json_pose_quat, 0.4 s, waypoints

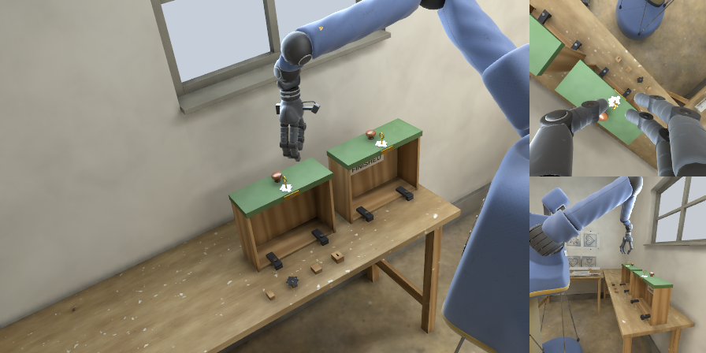R 740 58 443, -3 5 -100, -44 90 6, 36, tips 0 -28 176, 15 37 178, -15 24 178. Base. Camera -236 947 1268, 65 -50 -57, -68 -72 -15
{"arm": {"position": [0.740, 0.058, 0.443], "rotation": [0.010, 0.226, -0.974, -0.027], "gripper": 0.036, "thumb": [0.000, -0.028, 0.176], "index": [0.015, 0.037, 0.178], "middle": [-0.015, 0.024, 0.178]}, "base": [0.000, 0.000, 0.000]}

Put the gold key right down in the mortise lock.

{"arm": {"position": [0.738, 0.057, 0.445], "rotation": [0.012, 0.226, -0.974, -0.026]}}
